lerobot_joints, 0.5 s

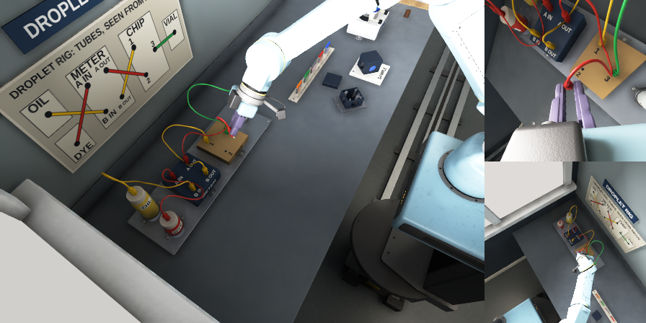R joints 5 44 37 89 1 36 -43, 634 279 977, 18 58 -80, 72 -63 -30, 12. Torso joints 495. Camera 351 620 1545, 32 -41 -85, -84 -54 -6
{"j1.pos": 5.2, "j2.pos": 44.0, "j3.pos": 36.7, "j4.pos": 88.7, "j5.pos": 1.3, "j6.pos": 35.8, "j7.pos": -43.0, "grip.pos": 17, "t1.pos": 495.3}

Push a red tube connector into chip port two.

{"j1.pos": 0.7, "j2.pos": 44.4, "j3.pos": 33.0, "j4.pos": 99.9, "j5.pos": 8.3, "j6.pos": -1.6, "j7.pos": -35.8, "grip.pos": 0, "t1.pos": 495.3}
